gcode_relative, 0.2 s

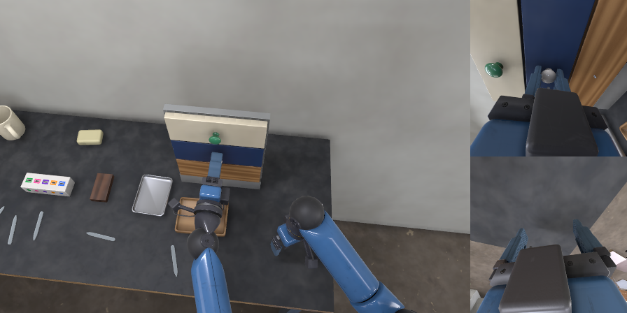R 450 -101 71, 0 0 -100, 0 -100 0, 94. L 694 17 210, 87 -50 0, 4 6 -100, 29. Camera 257 155 1039, 45 -20 -87, -40 -92 0

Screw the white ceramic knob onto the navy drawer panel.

T2 G91 G1 X0.4 Y-0.1 Z0.2 A-19.6 B11.2 C-2.0 S43.8
